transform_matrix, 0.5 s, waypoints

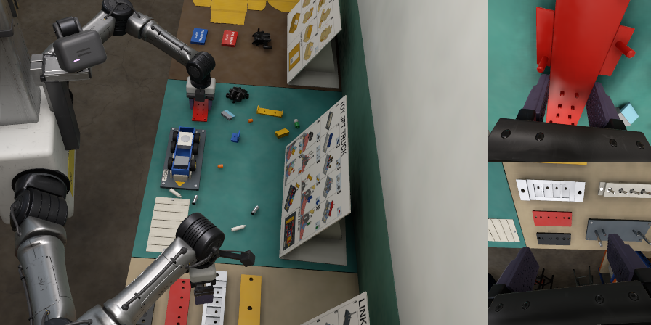R 391 -429 1075, 0 0 -100, 0 -100 0, 94. L 482 369 816, 0 0 -100, 98 -20 0, 51. Base. Camera 334 -1005 2194, 14 62 -78, 99 -16 5
right matrix: 1.000 0.001 0.001 0.391 0.001 -1.000 -0.001 -0.429 0.001 0.001 -1.000 1.075; gripper: 0.094
left matrix: 0.195 0.981 -0.004 0.482 0.981 -0.195 0.001 0.369 0.000 -0.004 -1.000 0.816; gripper: 0.051
base: 0.000 0.000 0.000

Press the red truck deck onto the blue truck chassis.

left matrix: 0.202 0.979 0.000 0.459 0.979 -0.202 -0.002 0.292 -0.002 0.000 -1.000 0.876; gripper: 0.040
